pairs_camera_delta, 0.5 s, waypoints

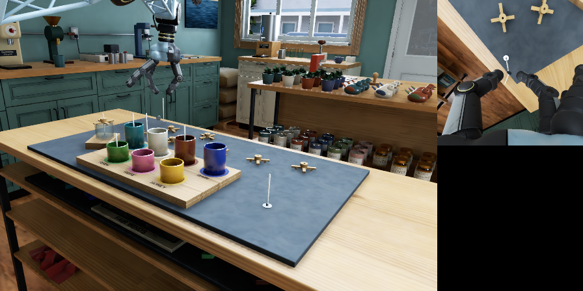R -216 -218 1285, -12 95 29, -95 -3 -31, 26, tips 0 -26 176, 30 125 157, 0 23 178, -30 124 157. Camera 365, 3 -95 -32

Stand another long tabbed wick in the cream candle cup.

position x=+0 y=+9 z=+3 rotation rx=+0.2 ry=+0.0 rz=-0.1 grip=-10 thumb thumb_x=+0 thumb_y=+5 thumb_z=+0 index index_x=+0 index_y=-1 index_z=+1 middle middle_x=+0 middle_y=-6 middle_z=+0 ring ring_x=+0 ring_y=+0 ring_z=+0
